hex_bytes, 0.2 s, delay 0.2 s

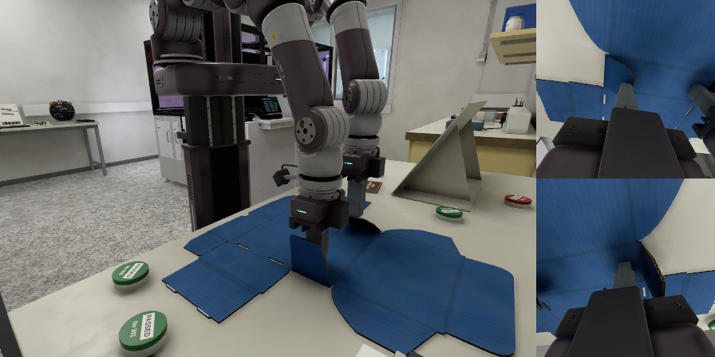R 78 269 410, 0 100 -1, -64 0 -77, 0. L 178 226 533, 0 100 0, -65 0 -76, 0. Base. Camera 283, 0 28 96, 100 2 0

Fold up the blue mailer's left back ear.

79380971B800800800FFF78B7B07C9800800800FFF800800800
